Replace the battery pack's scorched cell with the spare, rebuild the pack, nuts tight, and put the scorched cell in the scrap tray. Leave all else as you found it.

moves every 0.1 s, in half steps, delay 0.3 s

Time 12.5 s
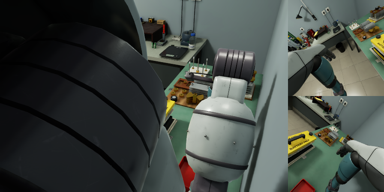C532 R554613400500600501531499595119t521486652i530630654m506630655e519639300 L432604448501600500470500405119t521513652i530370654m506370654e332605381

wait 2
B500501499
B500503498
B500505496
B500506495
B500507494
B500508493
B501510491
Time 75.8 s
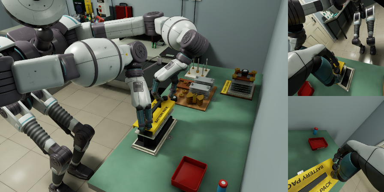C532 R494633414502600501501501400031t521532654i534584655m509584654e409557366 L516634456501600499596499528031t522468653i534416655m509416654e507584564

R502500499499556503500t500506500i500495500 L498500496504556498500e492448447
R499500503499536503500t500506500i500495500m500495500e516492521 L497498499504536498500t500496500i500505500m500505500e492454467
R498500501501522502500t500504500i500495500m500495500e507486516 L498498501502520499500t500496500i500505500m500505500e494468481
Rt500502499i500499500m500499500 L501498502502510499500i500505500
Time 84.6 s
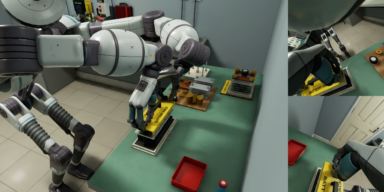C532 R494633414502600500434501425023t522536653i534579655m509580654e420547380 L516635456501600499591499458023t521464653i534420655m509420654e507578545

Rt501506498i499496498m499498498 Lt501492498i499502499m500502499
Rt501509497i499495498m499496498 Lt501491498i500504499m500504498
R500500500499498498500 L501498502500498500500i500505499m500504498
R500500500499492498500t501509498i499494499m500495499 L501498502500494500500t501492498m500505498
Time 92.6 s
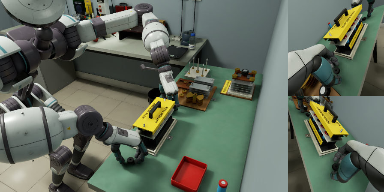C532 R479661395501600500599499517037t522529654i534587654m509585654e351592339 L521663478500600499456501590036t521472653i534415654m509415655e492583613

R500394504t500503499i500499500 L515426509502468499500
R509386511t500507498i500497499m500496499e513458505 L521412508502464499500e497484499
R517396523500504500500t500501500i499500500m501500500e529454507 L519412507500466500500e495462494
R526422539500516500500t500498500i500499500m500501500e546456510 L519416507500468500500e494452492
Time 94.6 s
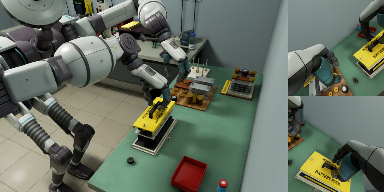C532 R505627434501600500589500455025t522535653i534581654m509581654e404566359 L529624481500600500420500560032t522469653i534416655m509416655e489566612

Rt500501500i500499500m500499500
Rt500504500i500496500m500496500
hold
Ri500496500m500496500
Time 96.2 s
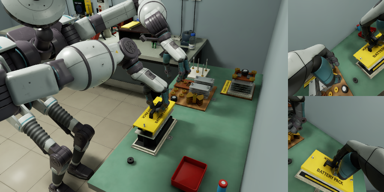C532 R505630434501600500589499455010t522542653i533572654m509572654e404567359 L528624481500600500420500560032t522469653i534416655m509416655e489566612

hold
hold
Li500499500
Lt500505501i499492502m500506496
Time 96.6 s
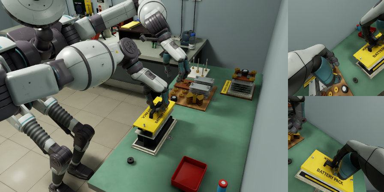C532 R505630434501600500589499455009t522542653i533571654m509572654e404567359 L528624481500600500420500560032t522469653i534416655m509416655e489566612

Lt500520503i496477503m499521481
Lt500535501i494466501m499530458
Lt500537498i491466497m500523452
Lt500527496i492477495m501508461
hold
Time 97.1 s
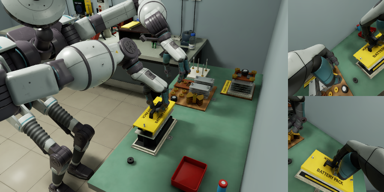C532 R505630434501600500589499455009t522542653i533571654m509572654e404567359 L528624481500600500420500560039t521475655i533406657m508424648e489566612

Li497497498m500499492
Lm500500497
R500496500 Lt500498501i499502501
R500486500 Lt500494501i500504500
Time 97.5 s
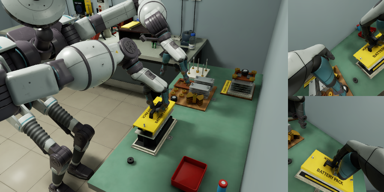C532 R505630434501600500589499455009t522542653i533571654m509572654e404567359 L528624481500600500420500560082t521512652i523373654m508446596e489566612

R500474500 Lt500491501i500507500
R498464501 Lt500489501i500509500
R500456500e492476501 Lt500489501i500509500
R500448500e494472505 Li500510500
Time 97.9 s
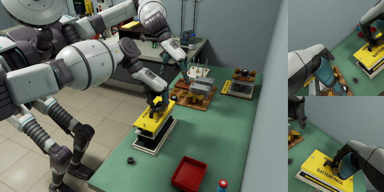C532 R505629434501600500589499455009t522542653i533571654m509572654e404566359 L529624481500600500420500560080t521512652i522377655m508446593e489566612

R500442496e490474502 Li500511499
R498446477e480482494 Lt500499498i500511493
R496460451e463490481 L498500496t500495499i501510488
R495480421e449504470 L490504478500496500500t500492500i502509484
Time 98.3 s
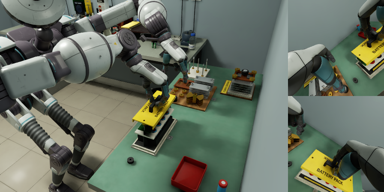C532 R505621434501600500589499455009t522542653i533571654m509572654e403562360 L529624481500600500420500560060t522498655i522389655m508446593e489566612

R494498398e437514462 L479506459499494498500t500491498i503509487
R493506387 L473508444499492498500t500490493i502509493
R493508387 L470510439499492498500t502489485i502510497
R494506389e437526467 L469510440499490498500t502489482i500506500
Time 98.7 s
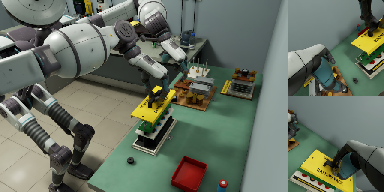C532 R505612426501600499589499455009t522542653i533571654m509572654e396560357 L528624480500600499420501560048t522493653i523404642m508446593e490566611

R494506389e439520472 L469510440499490498500t501491487i500505500e523478433
R494504389e443520475 L469508440499490498500t500491493i500502500
R492508390e449522479 L470506437499492498500t500491498
R493516391e452526480 L470510437499492498500t501493499
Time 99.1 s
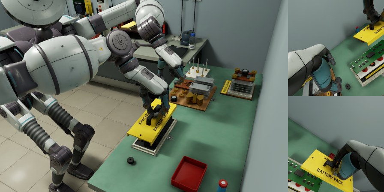C532 R503614403501600500589499455009t522542653i533571654m509572654e383565349 L522626468501600499416502555027t524479640i526416635m508446593e495564600

R494534399e457530482 L470510437499490498500t501503499i501502499m500500499
R496560423e467530486 L470508437499490498500t501502499i501504498m500500497
R496588451 L469512440499490498500t500499500i500500501m501500500
R500604480i500495499m499493497 L469510440498492496500i499498501m500500501
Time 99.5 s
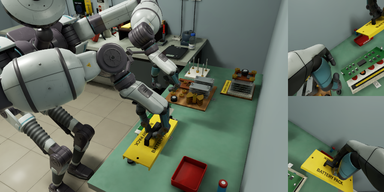C532 R502616380501600500589499455009t522542653i533571654m509572654e372570345 L516628456502600498413503549016t524468633i526417635m508446593e499560585

R500606496e499542494 L471508441497492497500t499496501i499498501
R501600502e505534496 L475508450499492498500t500499500i500502499m500500499e506492436
R498586501e505530498 L481506462500494500500t500499500i500500499m500500501e502488451
R500560500e504522498 L488500479t500499500i500499500e501494473
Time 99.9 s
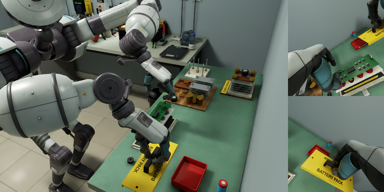C532 R501632369501600500589499455009t522542653i533572654m509572654e368578342 L509630443504600498410505543015t524468633i526418635m509446592e501558569

R498544501500500500500 Lm500500501e501502493
R501526502
R501520502
R500512500
